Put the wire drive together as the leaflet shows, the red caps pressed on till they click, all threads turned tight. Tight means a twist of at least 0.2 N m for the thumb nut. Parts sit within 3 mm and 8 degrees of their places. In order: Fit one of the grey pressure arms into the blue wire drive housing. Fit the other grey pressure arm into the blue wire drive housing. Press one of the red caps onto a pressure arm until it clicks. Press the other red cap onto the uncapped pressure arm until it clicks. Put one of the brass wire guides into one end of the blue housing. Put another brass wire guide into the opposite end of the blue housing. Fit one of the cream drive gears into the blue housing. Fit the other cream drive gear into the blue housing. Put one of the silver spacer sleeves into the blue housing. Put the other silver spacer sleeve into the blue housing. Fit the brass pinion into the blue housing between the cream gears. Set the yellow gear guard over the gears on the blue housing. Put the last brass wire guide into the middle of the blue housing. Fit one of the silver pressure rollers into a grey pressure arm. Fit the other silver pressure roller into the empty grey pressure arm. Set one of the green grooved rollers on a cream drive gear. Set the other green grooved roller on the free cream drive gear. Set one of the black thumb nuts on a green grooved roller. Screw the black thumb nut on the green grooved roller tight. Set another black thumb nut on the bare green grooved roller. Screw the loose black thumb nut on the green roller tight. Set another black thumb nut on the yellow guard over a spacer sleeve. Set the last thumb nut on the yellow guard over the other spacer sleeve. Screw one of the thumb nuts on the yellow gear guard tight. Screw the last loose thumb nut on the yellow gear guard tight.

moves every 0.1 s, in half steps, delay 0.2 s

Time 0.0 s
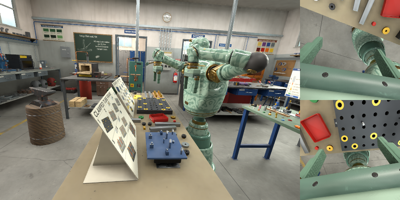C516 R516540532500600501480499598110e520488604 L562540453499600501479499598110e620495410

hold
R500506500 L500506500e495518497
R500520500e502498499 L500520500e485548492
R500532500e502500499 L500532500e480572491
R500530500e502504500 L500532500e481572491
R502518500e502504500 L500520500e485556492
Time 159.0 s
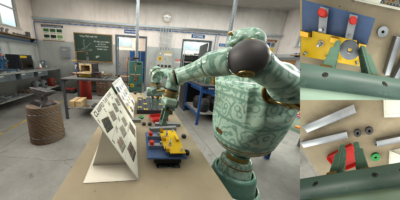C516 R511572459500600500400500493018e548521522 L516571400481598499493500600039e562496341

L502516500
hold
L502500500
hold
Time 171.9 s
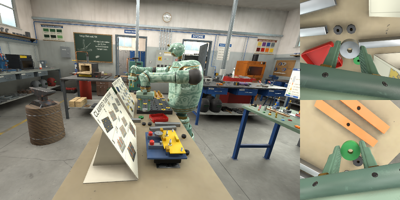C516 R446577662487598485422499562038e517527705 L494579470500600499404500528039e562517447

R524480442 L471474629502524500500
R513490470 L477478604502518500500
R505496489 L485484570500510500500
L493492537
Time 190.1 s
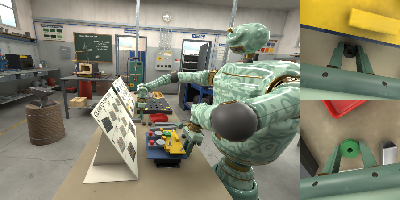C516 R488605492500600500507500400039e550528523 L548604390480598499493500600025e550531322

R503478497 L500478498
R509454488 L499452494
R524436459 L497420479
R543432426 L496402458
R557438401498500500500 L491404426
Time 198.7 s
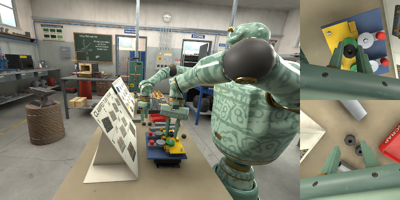C516 R495595461500600500544500590043e541515511 L526576380491598482410500543025e552498325

R502524500 L500520500
R500510500 L502514500
hold
hold
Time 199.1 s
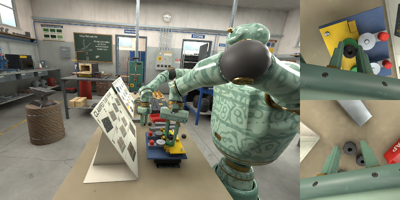C516 R495603461500600500544500590043e541520510 L526580380491598482410500543025e551498326

R501498502500500500460
R501498502500500500460
R502498500500500500474
hold
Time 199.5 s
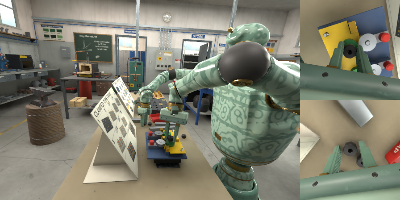C516 R495604461500600500544500590026e540520510 L526581380491598482410500543025e551499326

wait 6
R501500502
hold
hold
hold
L503500503500500500510
hold
hold
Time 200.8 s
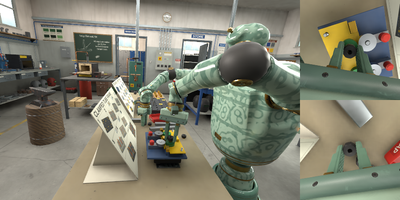C516 R495604462500600500544500590026e541520510 L526581380491598482410500543025e551499326

hold
R500498500 L500498500502500499500
L500498500507500498500
L502500500512500495500
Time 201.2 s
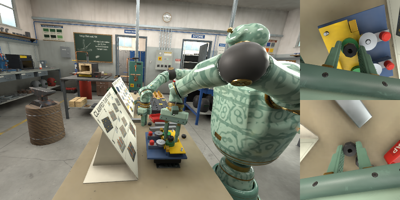C516 R495604462500600500544500590026e541520510 L526581380491598482410500543035e551499326

L504500501516500492500
L502500500519500490500
L501500502521500491500
L501500502516500494500
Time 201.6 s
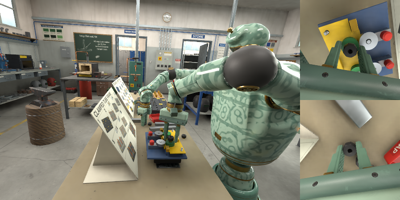C516 R495604462500600500544500590026e541520510 L526581381496599491410500543035e552501322

hold
L502500500502500499500
hold
hold
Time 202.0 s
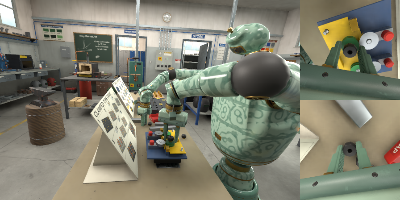C516 R495604462500600500544500590026e541520510 L526581381499600500410500543035e554504317

L502500500500550500464
L502500500500600498500
L502500500500624498500
L502500499500626498500
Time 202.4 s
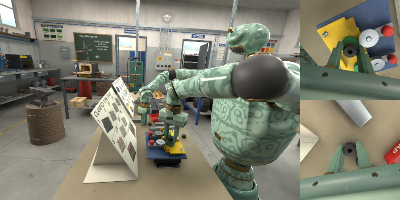C516 R495604462500600500544500590026e541520510 L526581381500600500422500562026e554506317

L502502499499626498500
L502502499499624498500
L502502499499626498500e499542498
L502502499499626498500
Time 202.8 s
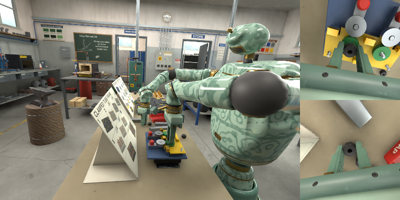C516 R495604462500600500544500590026e541520510 L526581381500600501499499600026e553513315

L502502499499624498500
L502502499499624498500
L502502499499624498500
L502502499499626498500
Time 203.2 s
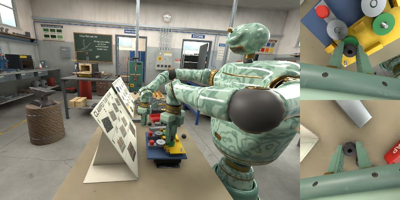C516 R495604462500600500544500590026e541520510 L526581381500600501578500563026e554521314

L502502499499624498500e504542501
L502502499499626498500
L502502499499626498500
L502502499499624498500
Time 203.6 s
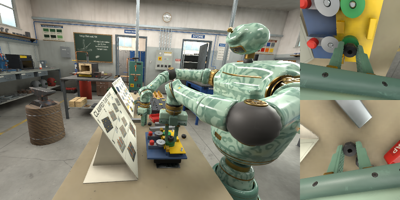C516 R495604462500600500544500590026e541520510 L526581381499600500600501490026e554528314

L500502498499626498500
L500500498499626498500e502540509
L500500500499624498500
L500500500499624498500
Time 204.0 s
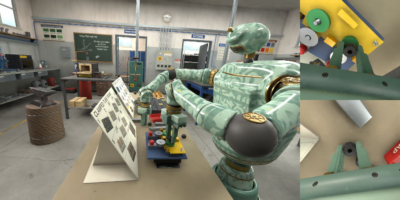C516 R495604462500600500544500590026e541520510 L526581381499600501544501410026e555535314

L500500500499626498500e504538515
L500500500498626500500
L500500500498626500500
L500500502498624500500e502518509
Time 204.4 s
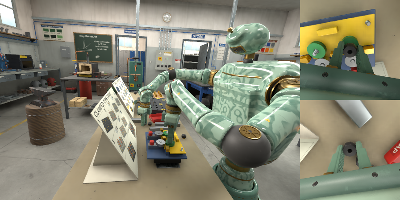C516 R495604462500600500544500590026e541520510 L527581381500600500457500410026e556543316

L501500502500624498500e501510504
L501500502500610498510
L501500502500528500509
L501500502500434500500
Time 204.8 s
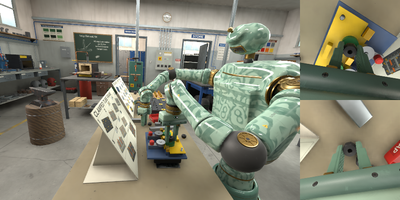C516 R495604462500600500544500590026e541520510 L526581381500600500403500475026e556548318

L500498498500384502500
L500498498500374502500e495462486
L502498500501376502500
L502498500501374502500
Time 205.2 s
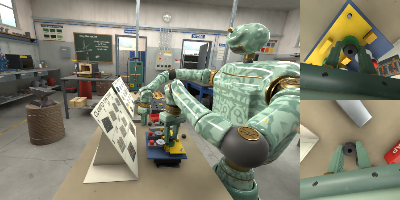C516 R495604462500600500544500590026e541520510 L526581381500600500423499437035e556544317

L500500498500374502500
L500498498500376502500
L502498500501376502500e498468493
L502498500501376502500
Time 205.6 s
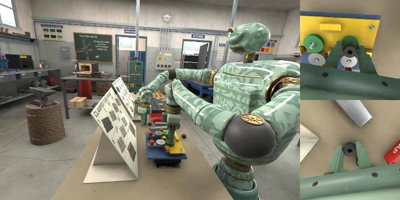C516 R495604462500600500544500590026e541520510 L526581381500600499501499400035e555536315

L500498500501376502500
L500498498500374500500
L502498499500376500500
L502498500500376502500
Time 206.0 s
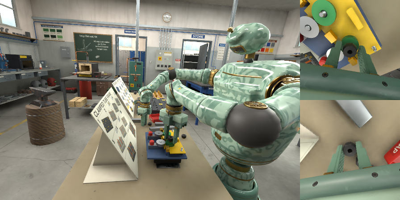C516 R495604462500600500544500590026e541520510 L526581381499600500579501438035e554529314

L500498500500374502500e498472500
L500498500501376502500
L500500498501376502500
L502498500500376502500
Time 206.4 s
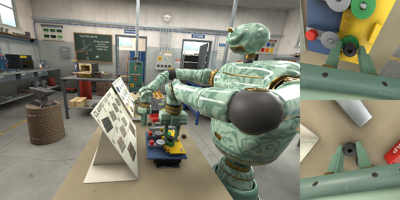C516 R495604462500600500544500590026e541520510 L526581381500600500599500513035e553521314

L502498500500374500500
L502498500500376500500
L500498500501376502500
L500498500501376502500
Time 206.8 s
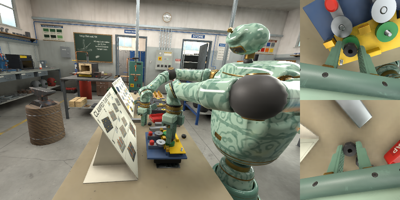C516 R495604462500600500544500590026e541520510 L526581381500600500553500585035e553514315

L502498500500376502500
L502498500500374502500
L502498500500376502500
L502498499501384502500
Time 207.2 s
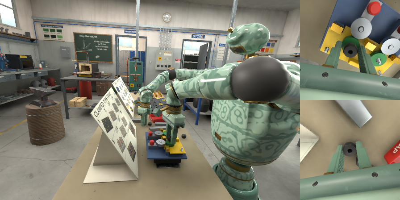C516 R495604462500600500544500590026e541520510 L526581381500600500456500590035e553506316

L500498498501424502500e503484503
L500498500500472500500
hold
L502500500
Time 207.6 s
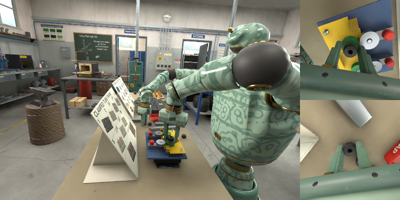C516 R495604462500600500544500590026e541520510 L526581381499600500410499543035e554500319

hold
hold
L502500500500550500465
L502500500500600498500
L500500500500622498500
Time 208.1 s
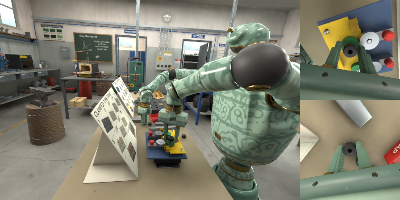C516 R495604462500600500544500590026e541520510 L526581381500600500410500543035e554500319

L502500499500624498500
L502500499499624498500
L502500499499624498500
L502500499499626498500
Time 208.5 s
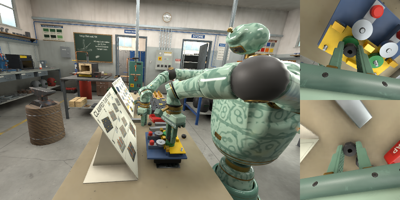C516 R495604462500600500544500590026e541520510 L526581381499600500467500594026e553507316

L502500499499626498500
L502500499499624498500
L502500499497624497500
L503500497497624497500e501540496
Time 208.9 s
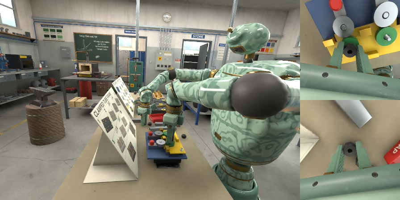C516 R495604462500600500544500590026e541520510 L526581381499600501543500590026e554514314

L503500497499626498500
L503500497499626498500
L502500499499626498500
L502500499499624498500
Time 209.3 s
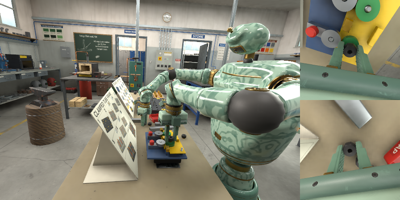C516 R495604462500600500544500590026e541520510 L526581381500600501599500512026e554522313

L500500498499626498500
L500500498499626498500
L500500498499626498500e503540505
L500500498499626498500
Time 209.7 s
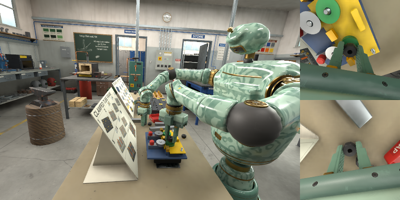C516 R495604462500600500544500590026e541520510 L526581381499600501571501430026e554529314

L500500498499624498500
L500500500499624498500
L500500500499624498500e503538513
L500502500499624498500
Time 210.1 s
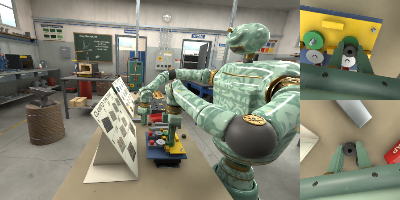C516 R495604462500600500544500590026e541520510 L527581381499600501489501401026e555537314

L500502500498624500500
L501502502498626500500
L501502502498608500510e506536516
L501502502500526500509
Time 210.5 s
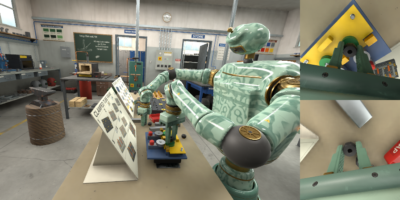C516 R495604462500600500544500590026e541520510 L526581381500600500422500437026e556544317

L501500502500434500500
L500498500500386502500
L500498498500376502500e493462486
L502498499501376502500
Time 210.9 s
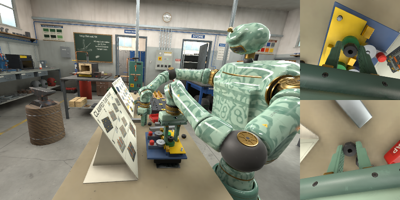C516 R495604462500600500544500590026e541520510 L526582381500600500406500465035e556546318

L502498500501374502500
L500498500500374502500e496464493
L500498500500374502500
L502498500500376502500
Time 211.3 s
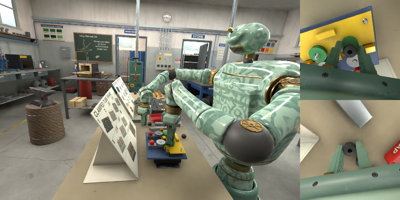C516 R495604462500600500544500590026e541520510 L526582381500600500468500405035e555538315

L502498500500376502500
L502498500501376502500
L500498498501376502500e499472496
L500498498500376502500
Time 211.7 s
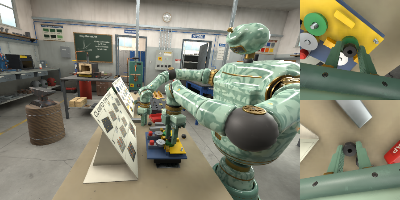C516 R495604462500600500544500590026e541520510 L527582381500600500554500416035e554530314

L500498500500374500500
L502498500501376502500
L502500500501376502500
L502498499500376502500
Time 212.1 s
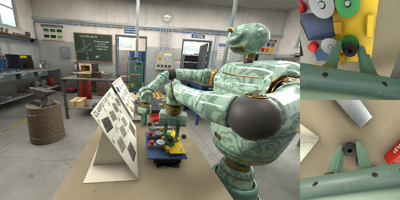C516 R495604462500600500544500590026e541520510 L526581381500600500600500490035e554524314

L500498500500376500500
L502498500500374500500
L502498500501376502500
L502498500501376502500e501472504
